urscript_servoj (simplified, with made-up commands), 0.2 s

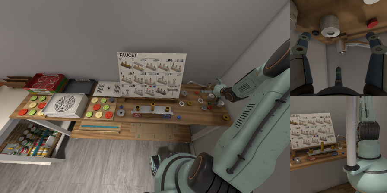R joints 45 37 114 -52 -28 -17, 468 -379 71, 67 -22 -71, 68 58 45, 142, tips 0 -82 147, 71 41 146, -71 41 146. Torso joints 289. Base. Camera 42 202 689, 56 -7 -82, -12 -99 0
servoj([0.7827, 0.6473, 1.9817, -0.9026, -0.4905, -0.3041])
rq_move(0)
set_thumb([0.000, -0.082, 0.147])
set_index([0.071, 0.041, 0.146])
set_middle([-0.071, 0.041, 0.146])
set_torso([0.289])
set_base([0.000, 0.000, 0.0000])

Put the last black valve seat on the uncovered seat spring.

servoj([0.7767, 0.6575, 1.9649, -0.9028, -0.4835, -0.2981])
set_middle([-0.071, 0.041, 0.147])
